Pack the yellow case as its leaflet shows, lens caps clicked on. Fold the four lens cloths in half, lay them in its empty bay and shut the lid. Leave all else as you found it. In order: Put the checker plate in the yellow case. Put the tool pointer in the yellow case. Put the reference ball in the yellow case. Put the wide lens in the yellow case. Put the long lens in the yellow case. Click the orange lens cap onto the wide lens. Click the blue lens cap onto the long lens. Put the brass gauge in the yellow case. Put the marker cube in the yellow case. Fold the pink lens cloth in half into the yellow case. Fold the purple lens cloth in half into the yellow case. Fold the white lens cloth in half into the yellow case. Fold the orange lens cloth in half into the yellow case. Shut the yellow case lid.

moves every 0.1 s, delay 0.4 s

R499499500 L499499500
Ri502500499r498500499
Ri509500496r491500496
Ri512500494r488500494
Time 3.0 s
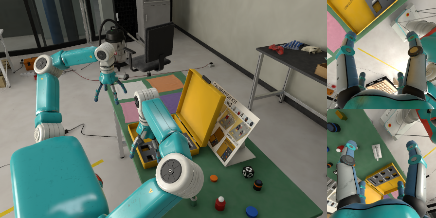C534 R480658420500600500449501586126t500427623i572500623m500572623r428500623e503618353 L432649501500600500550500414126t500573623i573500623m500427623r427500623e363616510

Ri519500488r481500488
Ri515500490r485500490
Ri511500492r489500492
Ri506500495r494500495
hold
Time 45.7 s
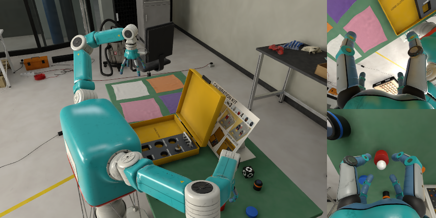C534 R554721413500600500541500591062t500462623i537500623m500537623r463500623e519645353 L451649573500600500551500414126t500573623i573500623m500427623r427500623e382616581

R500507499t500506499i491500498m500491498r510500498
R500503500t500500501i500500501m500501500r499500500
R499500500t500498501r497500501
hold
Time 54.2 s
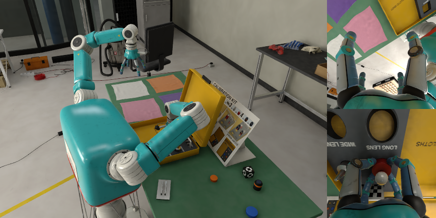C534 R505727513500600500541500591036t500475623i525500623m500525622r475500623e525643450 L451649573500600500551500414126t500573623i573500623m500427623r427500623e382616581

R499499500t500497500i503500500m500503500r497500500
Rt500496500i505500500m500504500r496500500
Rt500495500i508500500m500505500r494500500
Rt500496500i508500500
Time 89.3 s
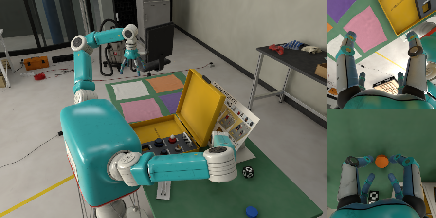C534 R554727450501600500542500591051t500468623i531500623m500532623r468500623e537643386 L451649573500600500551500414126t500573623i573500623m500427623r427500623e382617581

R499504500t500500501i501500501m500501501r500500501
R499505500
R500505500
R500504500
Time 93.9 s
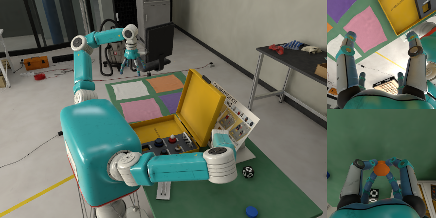C534 R553724450501600500542500591030t500480623i521500623m500522623r478500623e537642385 L451649573500600500551500414126t500573623i573500623m500427623r427500623e382617581

R462498523
R461499523
R461498523e499491529
R461498523e497490532
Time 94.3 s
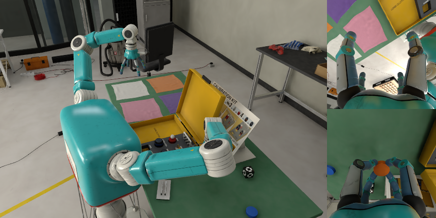C534 R545711454501600500542499591030t500480623i521500623m500522623r478500623e534635387 L451649573500600500551500414126t500573623i573500623m500427623r427500623e382617581

R461499523e496491534
R461499523
R462498522
R461498523
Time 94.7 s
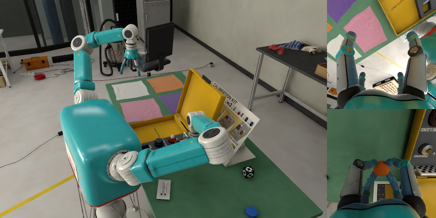C534 R529711464501600500542500591030t500480623i521500623m500522623r478500623e535632398 L451649573500600500551500414126t500573623i573500623m500427623r427500623e382617581

R461499523
R462501522e487494536
R470506517
R480512511
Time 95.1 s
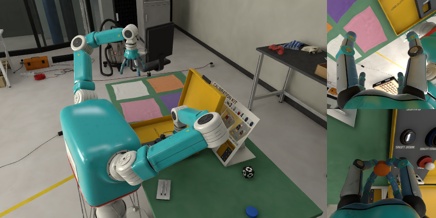C534 R511711476501600500542500591030t500480623i521500623m500522623r478500623e533629413 L451649573500600500551500414126t500573623i573500623m500427623r427500623e382617581

R490515505
R497514502
R500507500
hold
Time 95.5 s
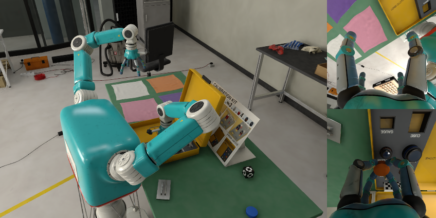C534 R496712485501600500542500591030t500480623i521500623m500522623r478500623e528627429 L451649573500600500551500414126t500573623i573500623m500427623r427500623e382617581

R499499499m499477489
hold
Rt500520489i475500486m499473485r526500485
R500501500t500524486i469500481m499467480r532500480
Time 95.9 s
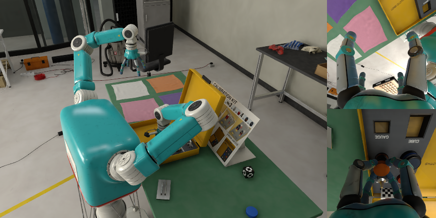C534 R493718487501600500542500591030t500480623i521500623m500522623r478500623e528630433 L451649573500600500551500414126t500573623i573500623m500427623r427500623e382617581

R499503500500500501500t500525485i469500479m499466479r532500479
R499504500i468500479m499466478
R499504500m499466479
R499504500
R500504499
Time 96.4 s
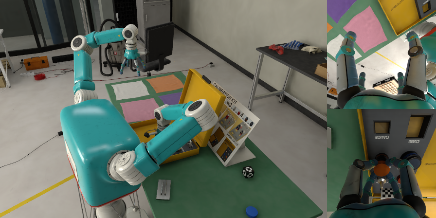C534 R493718487501600500542500591029t500480623i521500622m500522623r478500622e528630433 L451649573500600500551500414126t500573623i573500623m500427623r427500623e382617581

R500504499
R499503499
R499502500
R499501500
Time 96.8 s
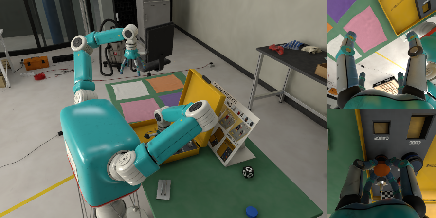C534 R493720487500600500542500591029t500480623i521500622m500522623r478500622e529632434 L451649573500600500551500414126t500573623i573500623m500427623r427500623e382617581

R500501500
R500501500
R499501500
R499501499
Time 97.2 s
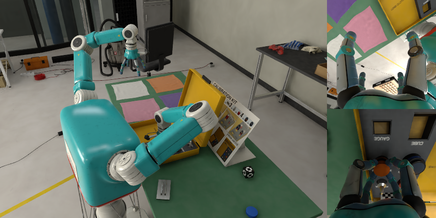C534 R493722487500600500542500591029t500480623i521500622m500522623r478500622e529633435 L451649573500600500551500414126t500573623i573500623m500427623r427500623e382617581

R499501499
R500501499
R500501500
R499501500
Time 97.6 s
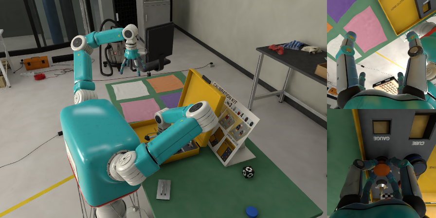C534 R493723487500600500542500591029t500480623i521500622m500522623r478500622e529633435 L451649573500600500551500414126t500573623i573500623m500427623r427500623e382617581

R499501500
R500501499
R500502499
hold
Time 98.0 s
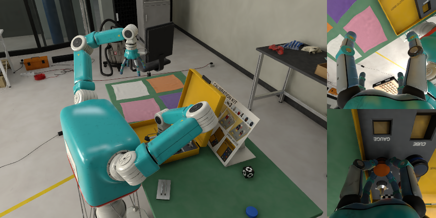C534 R493724487500600500542500591029t500480623i521500622m500522623r478500622e529634435 L451649573500600500551500414126t500573623i573500623m500427623r427500623e382617581

R500499500
hold
Rm499466479r532500480
R499499499m499466479
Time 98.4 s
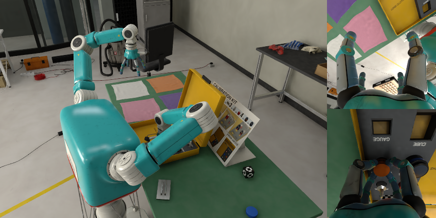C534 R493725487500600500542500591029t500480623i521500622m500522623r478500622e529634436 L451649573500600500551500414126t500573623i573500623m500427623r427500623e382617581

Rm499466479
Rm499466479
R500500500m499466479
R500502499m499466479
R500503499m499466479
R500504499m499466479
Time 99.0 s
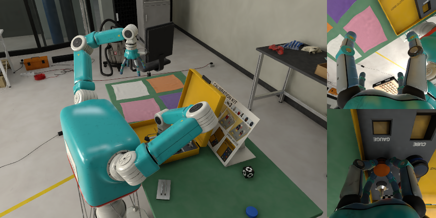C534 R493724487500600500542500591029t500480623i521500622m500522623r478500622e529634436 L451649573500600500551500414126t500573623i573500623m500427623r427500623e382617581

R500505499m499466479
Rm499466479
Ri469500480m499466479
Rm499466479
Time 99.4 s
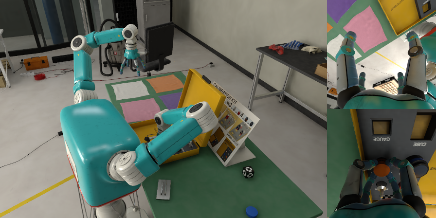C534 R493725487500600500542500591029t500480623i521500622m500522623r478500622e529634436 L451649573500600500551500414126t500573623i573500623m500427623r427500623e382617581

R500505499m499466479
Rm499466479
Rm499466479
Rm499466478
Rm499466478
Rm498466479
Rm498467479
R500499500500500500500m498467479
R500501500m498466479
R500502499499500500500m498466479
R499500499m498466479
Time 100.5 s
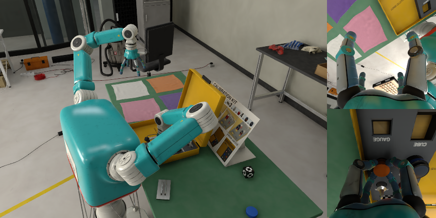C534 R493725487500600500542500591028t500480623i520500622m500522623r478500622e529634436 L451649573500600500551500414126t500573623i573500623m500427623r427500623e382617581

R499499499m498466479
Rm498466479
Rm498466479
Rm498466479
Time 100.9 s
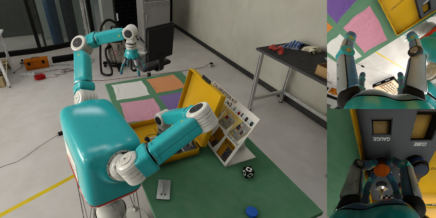C534 R493725487500600500542500591029t500480623i520500622m500522623r478500622e529635436 L451649573500600500551500414126t500573623i573500623m500427623r427500623e382617581

Rm498466479
Rm498466479
R499498499m498466479
R499496500m498466479
Rm498466479
Rm498466478
Rm498466478
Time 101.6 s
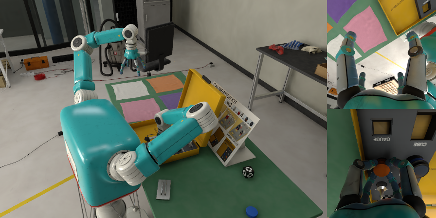C534 R493725487500600500542500591029t500480623i520500622m500522623r478500622e529634436 L451649573500600500551500414126t500573623i573500623m500427623r427500623e382617581

Rm498466478
R500499499m498466478
R500500499m498466478
Rt500516492i478500489m499476488r523500489
R499500500t500504498i494500498m500494498r506500498
Rt500499500i501500500m500501500r499500500
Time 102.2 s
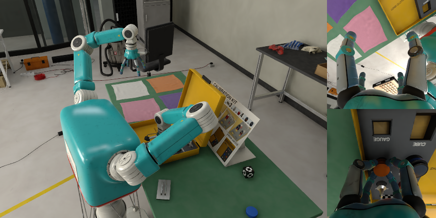C534 R493724487500600500542500591029t500480623i520500622m500522623r478500622e529634436 L451649573500600500551500414126t500573623i573500623m500427623r427500623e382617581

Rt500498500i502500500m500502500r498500500
Rt500497500i503500500m500503500r497500500
Rt500495500i505500500m500505500r496500500
Rt500493500i506500500m500506500r494500500
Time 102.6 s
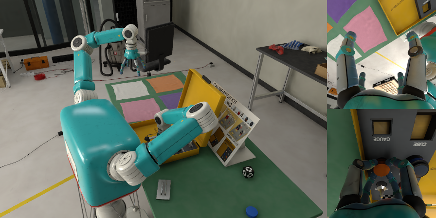C534 R493725487500600500542500591030t500479623i521500623m500523623r478500623e529634436 L451649573500600500551500414126t500573623i573500623m500427623r427500623e382617581

Rt500495500m500503500r496500500
Rr498500500
hold
hold
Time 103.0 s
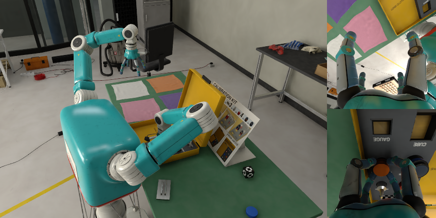C534 R493725487500600500542500591040t500474623i526500623m500527623r473500623e529634436 L451649573500600500551500414126t500573623i573500623m500427623r427500623e382617581

hold
R500492499
R500485499t500499500i501500500m500501500r499500500
R499478499
R501473498t500498500i502500500m500502500r498500500
R509471492501499500500t500499500
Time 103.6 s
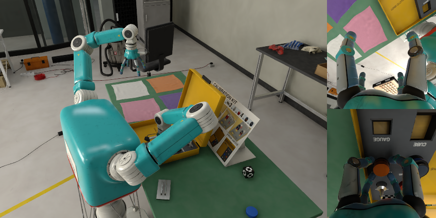C534 R493725487500600500542500591046t500471623i529500623m500529623r471500623e529635436 L451649573500600500551500414126t500573623i573500623m500427623r427500623e382617581

R519474484t500498500i502500500m500502500r498500500
R527484476500500500500t500499500e508494462
R531494472t500498500i502500500m500502500r498500500e509499461
R532499471t500499500m500501500r499500500e510504460
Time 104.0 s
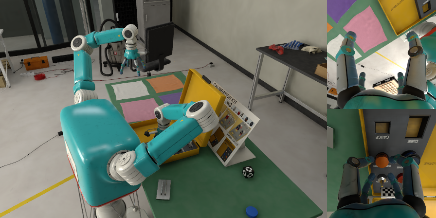C534 R494715486500600500541500591048t500469623i531500623m500531623r469500623e529631432 L451649573500600500551500414126t500573623i573500623m500427623r427500623e382617581

R533500471t500499500i502500500m500501500r499500500e508506459
R533501471t500499500m500501500r499500500
R533500471t500498500m500502500r498500500
R533500471i501500500
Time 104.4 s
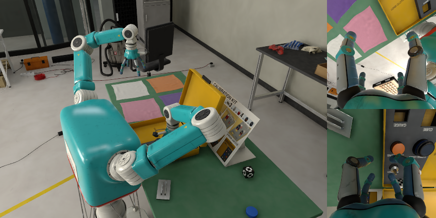C534 R506710476500600500541500591052t500467623i532500623m500533623r467500623e532628416 L451649573500600500551500414126t500573623i573500623m500427623r427500623e382617581

R532500471t500498500i502500500m500502500r498500500
R532500470t500499500e496506466
R533500471t500499500i502500500m500502500r498500500
R533500471t500499500
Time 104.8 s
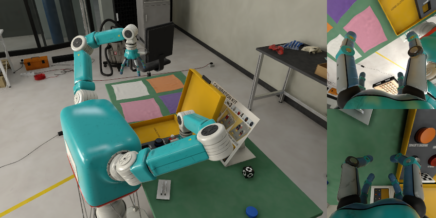C534 R520710463500600500541500591055t500466623i534500623m500534623r466500623e534631399 L451649573500600500551500414126t500573623i573500623m500427623r427500623e382617581

R533500471t500498500i502500500m500502500r498500500
R533500471i501500500
R533500471t500498500i502500500m500502500r498500500
R533500471
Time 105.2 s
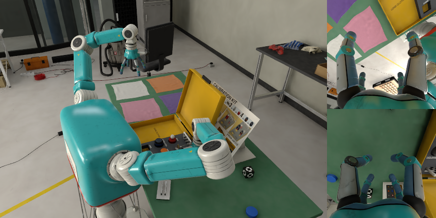C534 R534711451500600500541500591058t500464623i536500623m500536623r464500623e533635383 L451649573500600500551500414126t500573623i573500623m500427623r427500623e382617581

R533500471i502500500e493504483
R532500471t500499500m500501500r499500500
R532499472t500498500i502500500m500502500r498500500
R532500471
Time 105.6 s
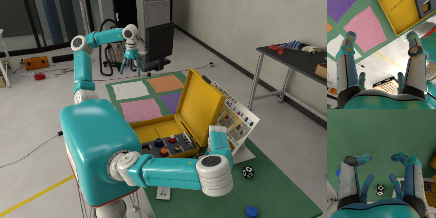C534 R548711438500600500541500591062t500462623i537500623m500537623r463500623e530639371 L451649573500600500551500414126t500573623i573500623m500427623r427500623e382617581

R533501471t500498500i502500500m500502500r498500500
R532502471
R532505472
R530512474e503505502
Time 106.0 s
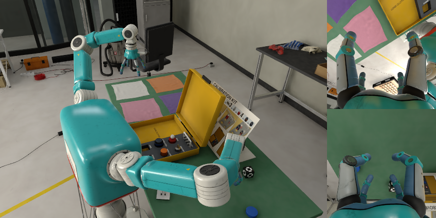C534 R562712426499600500541500591065t500461623i539500623m500539623r461500623e527641365 L451649573500600500551500414126t500573623i573500623m500427623r427500623e382617581

R527519477e505506504
R521522482e506508505
R515522487500500499500
R511517491
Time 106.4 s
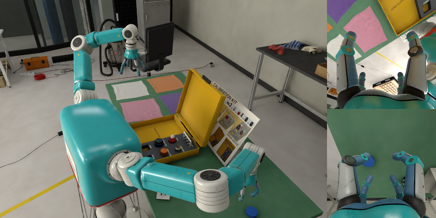C534 R576714414499600501541500591067t500460623i540500623m500540623r460500623e527644362 L451649573500600500551500414126t500573623i573500623m500427623r427500623e382617581

R508511494
R504505496
hold
R499499500
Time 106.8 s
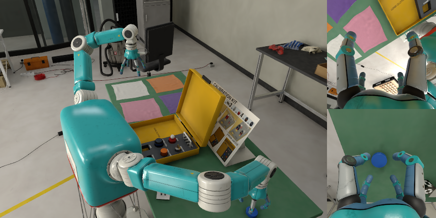C534 R584723407499600500541500591067t500460623i540500623m500540623r460500623e529647364 L451649573500600500551500414126t500573623i573500623m500427623r427500623e382617581

hold
Rt500501500i499500500m500499500r501500500
R499501500
R499503500
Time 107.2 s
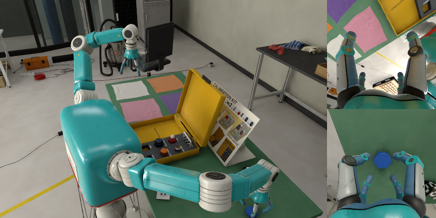C534 R586726405500600501541500591067t500460623i540500623m500540623r460500623e530649365 L451649573500600500551500414126t500573623i573500623m500427623r427500623e382617581

R499504500t500504499i494500499m500494499r506500499
R499504500t500503500i497500500m500498500r502500500
R499504500t500505499i494500499m500493499r507500499
R500505500t500501500i499500500m500499500r501500500
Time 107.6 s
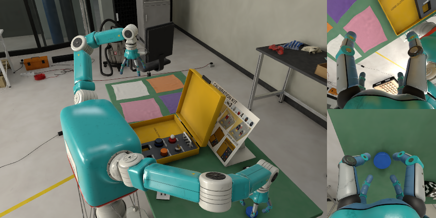C534 R586727405500600501541500591066t500460623i540500623m500540623r460500623e530649365 L451649573500600500551500414126t500573623i573500623m500427623r427500623e382617581

R500505500t500503500i495500500m500495500r505500500
R499504500t500499501i501500501m500502501r498500501
R499504500
R499504500
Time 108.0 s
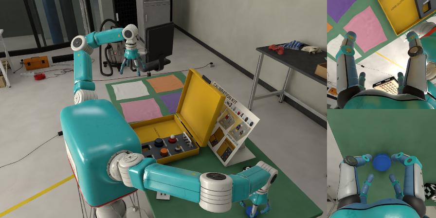C534 R586729405500600501541500591059t500464623i536500622m500536623r464500623e531650365 L451649573500600500551500414126t500573623i573500623m500427623r427500623e382617581

R500504500m500501500r499500500
R499504500
R499504500
R499503499
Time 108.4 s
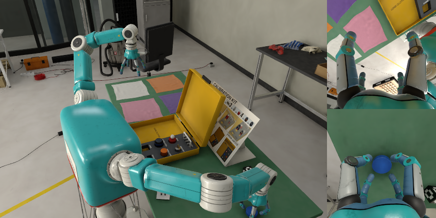C534 R586732406500600501541500591058t500464623i535500623m500535624r465500623e531651366 L451649573500600500551500414126t500573623i573500623m500427623r427500623e382617581

R500502499
hold
R500500500
R499501500
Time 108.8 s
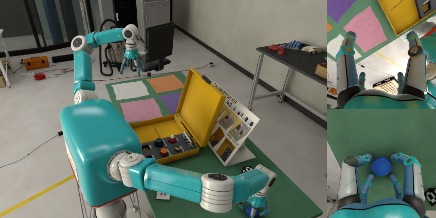C534 R586734406500600501541500591059t500464623i535500623m500536624r464500623e532651366 L451649573500600500551500414126t500573623i573500623m500427623r427500623e382617581

R499502500
R499499500
hold
hold
